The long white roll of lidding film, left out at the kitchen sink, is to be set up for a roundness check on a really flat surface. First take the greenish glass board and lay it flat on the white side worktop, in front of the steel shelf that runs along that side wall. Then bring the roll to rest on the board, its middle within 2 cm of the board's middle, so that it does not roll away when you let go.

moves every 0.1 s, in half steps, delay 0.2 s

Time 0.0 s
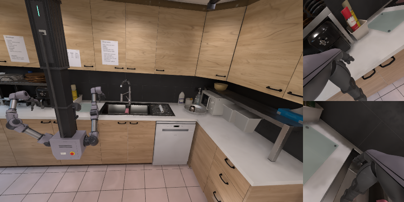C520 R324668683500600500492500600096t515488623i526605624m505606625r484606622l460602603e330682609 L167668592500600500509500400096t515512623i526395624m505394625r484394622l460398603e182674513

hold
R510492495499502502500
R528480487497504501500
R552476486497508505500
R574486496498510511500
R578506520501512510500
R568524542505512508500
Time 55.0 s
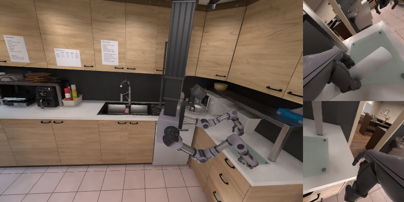C520 R693684432513597523582503443039t515510616i524584618m505543574r489540566l473538559e617695460 L736679528500600500451500587037t515480624i523428625m505428625r488458556l472461551e656667550

hold
hold
hold
hold
hold
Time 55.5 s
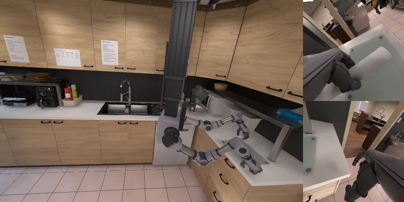C520 R691685423514597522579503439039t515510616i524584618m505543574r489540566l473538559e616695454 L738679517500600500455500589037t515480624i523429625m505428625r488458556l472461551e659667542

hold
hold
L495500478500506500500
L493504452500512500500
L490512431500518500500
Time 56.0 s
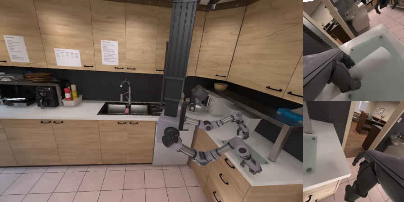C520 R691685423514597522579503439039t515510616i524584618m505543574r489540566l473538559e616695454 L738679517500600500455500589037t515480624i523429625m505428625r488458556l472461551e659667543

L488520420500522500500
L486536419500524500500
L488546430500524500500
L492548457500520500500m500512496r500499500l500499500
L497540479499514497500
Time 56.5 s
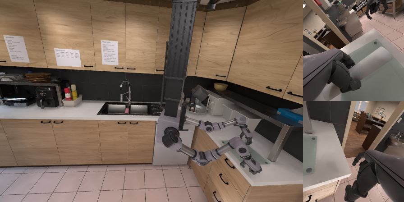C520 R691685423514597522579503439039t515510616i524584618m505543574r489540566l473538559e616695454 L735684499500600500471500596037t515480624i523429625m505428625r488458556l472461551e658665533

L500534493
L500524500500502500500
L502514501
L502508501
L500504500
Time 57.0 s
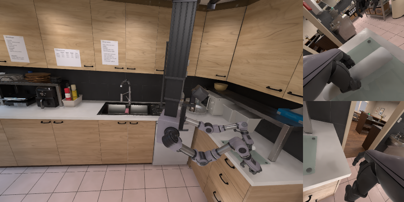C520 R691685423513597522579503439039t515510616i524584618m505543574r489540566l473538559e616695454 L734695493500600500482500598037t515480624i523429625m505428625r488457556l472460551e656666530

hold
hold
L500500500t501488498i500506499m500506498
Lt500501500i500501500m500501500
Li500499500m500499500
hold
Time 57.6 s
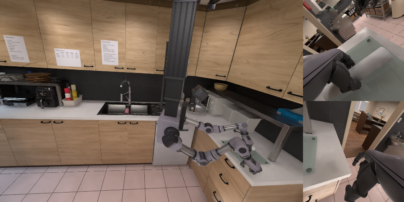C520 R691685423514597522579503439039t515510616i524584618m505543574r489540566l473538559e616695454 L734697493500600500482500598038t515481624i523428625m505428625r488457556l472460551e656667530

Lt500499500i500499500m500499500
Lt500501500i500499500m500499500
Lt500504500i501495500m500495500
Lt500508500i501492500m500492500r500502505l500501504
Lt500509500i501490500m500489500r500503506
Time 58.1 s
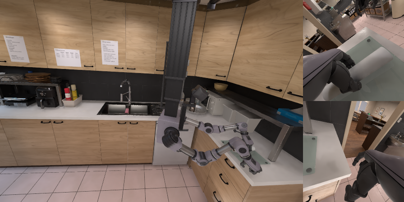C520 R691685423514597522579503439039t515510616i524584618m505543574r489540566l473538559e616695454 L734697493500600500482500598042t515484625i523426625m505426625r488457556l472460551e656667530

Lt500507500i501491500m500491500r500502507l500501505
Lr500501505l500501504
Lr500500504l500501504
Li500499500
hold
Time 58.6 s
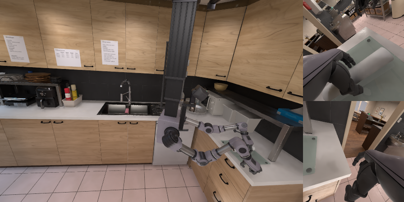C520 R691685423514597522579503439039t515510616i524584618m505543574r489540566l473538559e616695454 L734697493500600500482500598065t515494625i524414625m505413625r489460564l473462558e656667530

L500494500
L500480500
L500458500
L500432500
L491414503
L473410509
